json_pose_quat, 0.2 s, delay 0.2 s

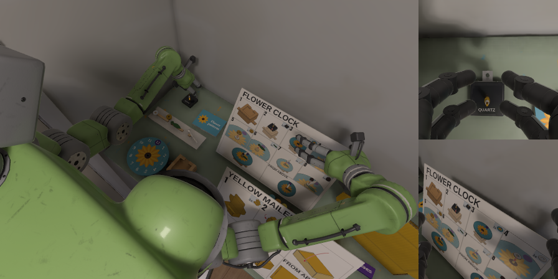R 460 -418 360, 74 35 -57, 43 -90 0, 126, tips 18 -74 147, 18 74 147, -18 74 147, -18 -74 147. L 694 115 86, 35 -11 -93, -30 -95 0, 25, tips 18 21 146, 18 -21 147, -18 -21 147, -18 21 147. Base. Camera 39 -274 991, 43 21 -88, 40 -92 -2
{"right": {"position": [0.460, -0.418, 0.360], "rotation": [0.103, -0.865, -0.193, -0.452], "gripper": 0.126, "thumb": [0.018, -0.074, 0.147], "index": [0.018, 0.074, 0.147], "middle": [-0.018, 0.074, 0.147], "ring": [-0.018, -0.074, 0.147]}, "left": {"position": [0.694, 0.115, 0.086], "rotation": [0.028, 0.971, -0.148, 0.184], "gripper": 0.025, "thumb": [0.018, 0.021, 0.146], "index": [0.018, -0.021, 0.147], "middle": [-0.018, -0.021, 0.147], "ring": [-0.018, 0.021, 0.147]}, "base": [0.000, 0.000, 0.000]}

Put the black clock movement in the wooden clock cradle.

{"left": {"position": [0.691, 0.115, 0.077], "rotation": [0.028, 0.971, -0.148, 0.185]}}
